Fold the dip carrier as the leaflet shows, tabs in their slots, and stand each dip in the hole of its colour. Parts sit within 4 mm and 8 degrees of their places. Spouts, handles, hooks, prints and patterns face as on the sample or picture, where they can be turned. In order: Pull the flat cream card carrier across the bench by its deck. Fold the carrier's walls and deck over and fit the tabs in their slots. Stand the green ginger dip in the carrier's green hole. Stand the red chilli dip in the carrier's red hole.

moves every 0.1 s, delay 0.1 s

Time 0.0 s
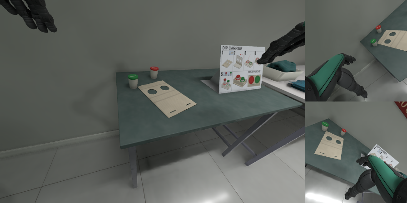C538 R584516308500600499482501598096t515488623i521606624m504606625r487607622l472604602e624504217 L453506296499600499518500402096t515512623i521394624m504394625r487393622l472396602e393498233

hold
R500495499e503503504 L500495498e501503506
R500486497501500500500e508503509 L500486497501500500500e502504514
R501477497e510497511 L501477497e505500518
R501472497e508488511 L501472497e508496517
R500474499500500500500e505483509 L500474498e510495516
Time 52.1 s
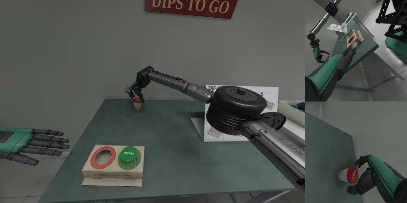C532 R483583384519595524422500563069t515504625i524588625m507589625r491540566l479539559e552535298 L408594298514598517402515490029t555396575i527357597m505347603r483357600l460377585e376549208

Rt500510500i500495500m500495500
Rt500503500i500495500m500495500
Rt500501500i500499500m500498500
Rt501504499i500497500m499496499r499500499l500501499
Rt501510499i499496500m499495499r499500497l500500497
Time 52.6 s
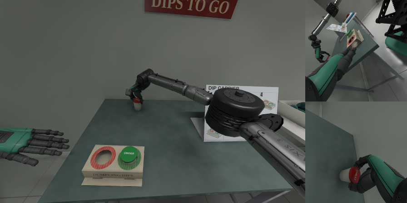C532 R483585384519595524422500563050t515513625i524578625m507579626r491540566l479539559e552536298 L408594298514598517402515490029t555396575i527357597m505347603r483357600l460377585e376549208

R501497500t501511499
R500488499t500512499i499493499m500493499r500500497l501500497
R499479497r500500497l501501498
R497476488500498500500m500492499l501501498
R496478478500496500500t500512498m500493498r500500497l500500498
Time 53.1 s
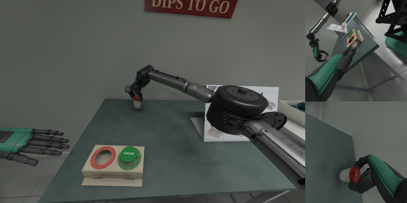C532 R483580383519595524422500563048t515514625i523576625m506578626r490540561l479540555e552534298 L408594298514598517402515490029t555396575i527357597m505347603r483357600l460377585e376549208

R494484465500493500500l500500498e527487499
R492491456499491500500e527489499
R491494450499490500500r500501497l500501498e528491497
R490494449500490500500
R490494448499490500500
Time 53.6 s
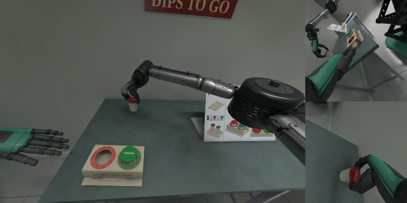C532 R479574363516595527414500551048t515514624i524576625m506577625r490541558l478540552e564529297 L408594298514598517402515490029t555396575i527357597m505347603r483357600l460377585e376549208

R489494448499490500500
R489494447499489500500t499512499r500502499l500501499e512494497
R489494447499489500500e510494497
R490494448499490500500e509494497
R490494448499490500500e505495498
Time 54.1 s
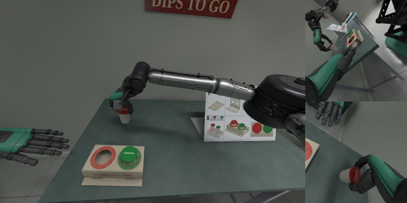C532 R473571336511595529406500534048t514514624i523576625m506577625r490543556l478542551e573526296 L408594298514598517402515490029t555396575i527357597m505347603r483357600l460377585e376549208

R490494448499490500500e503494498
R490495448499489500500e499495499
R490494449500490500500e499493499
R490495451500490500500
R492495459499492500500
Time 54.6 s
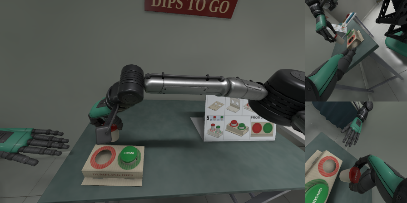C532 R468569310505595531401500517048t514514624i523576625m506577625r490543556l478542551e574523295 L408594298514598517402515490029t555396575i527357597m505347603r483357600l460377585e376549208

R494498469499494500500
R496504479499496500500
R497508486500497500500
R499507492
hold
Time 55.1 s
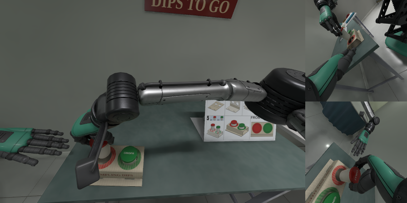C532 R465570297502595531400500508048t514514624i523576625m506577625r490543556l478542551e572523295 L408594298514598517402515490029t555396575i527357597m505347603r483357600l460377585e376549208

hold
hold
R499507499t501513499
R498515499501500501500
R498520499e499508502
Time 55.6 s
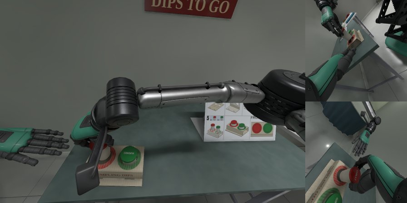C532 R465572297502595531400500508048t514514624i523576625m506577625r490543556l478542551e572523295 L408594298514598517402515490029t555396575i527357597m505347603r483357600l460377585e376549208

R499521499e499508502
R500520499e498507501
R500518499
R500512499
R501511499t501510499i500496499m500495499
